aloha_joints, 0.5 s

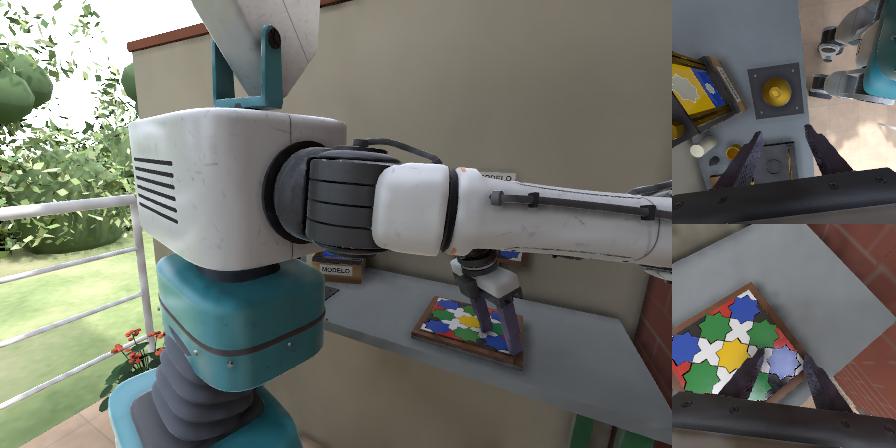R joints 85 55 -99 123 -123 85 -80, 461 -264 36, 36 -19 -91, -47 -88 0, 66. L joints 101 71 -77 135 110 -104 -5, 298 267 190, 0 0 -100, -95 -30 0, 70. Torso joints 378. Base. Camera -179 -454 390, 67 71 -22, 73 -69 2
[1.771, 1.234, -1.348, 2.357, 1.916, -1.807, -0.089, 0.54, 1.482, 0.957, -1.720, 2.143, -2.153, 1.476, -1.394, 0.51, 0.378, 0.000, 0.000, 0.000]

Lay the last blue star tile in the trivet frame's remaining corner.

[1.770, 1.234, -1.349, 2.356, 1.915, -1.807, -0.091, 0.54, 1.606, 0.884, -1.637, 2.081, -1.850, 1.565, -1.449, 0.83, 0.378, 0.000, 0.000, 0.000]
